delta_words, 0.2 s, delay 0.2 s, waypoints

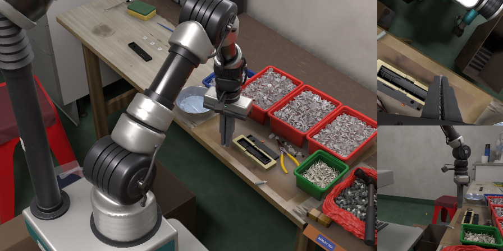R 94 1257 1309, 0 100 0, -88 0 47, 3. Camera 1304, -1 67 74, 100 1 0

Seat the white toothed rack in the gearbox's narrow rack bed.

R right 60 up 3 near 19 ccw 50 close 3
